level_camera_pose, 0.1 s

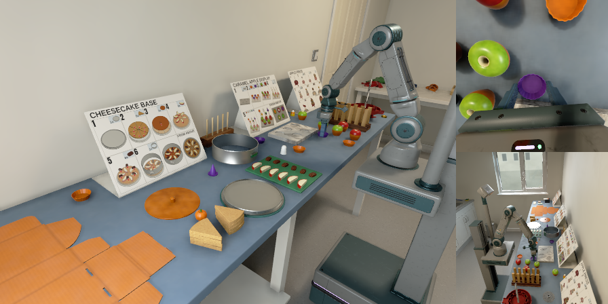R 534 524 1434, 0 100 0, -45 0 -89, 58. Base. Camera 544, 1 42 91, 100 -3 0
R633631609500600500455500411058 B500500500

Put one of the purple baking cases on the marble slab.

R633628608500600500455500411053
